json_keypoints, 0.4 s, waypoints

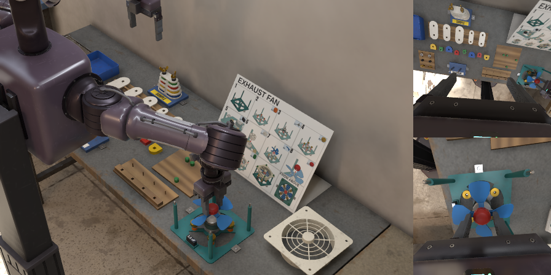R 338 -330 108, 0 0 -100, 100 -8 0, 45. L 510 114 467, 0 0 -100, 0 -100 0, 110. Base. Camera -576 -1173 1452, 55 52 -65, 68 -73 -1
{"right": {"points": [338.4, -329.9, 227.8, 305.8, -327.2, 107.8, 370.9, -332.6, 107.8]}, "left": {"points": [510.5, 114.2, 586.8, 510.4, 49.4, 466.7, 510.5, 179.4, 466.9]}, "base": [0.0, 0.0, 0.000]}

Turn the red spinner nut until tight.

{"right": {"points": [339.1, -330.3, 227.5, 314.2, -321.0, 107.6, 363.3, -338.7, 107.4]}, "left": {"points": [510.6, 114.4, 586.8, 510.5, 49.5, 466.7, 510.6, 179.5, 466.8]}, "base": [-0.1, -0.1, 0.000]}
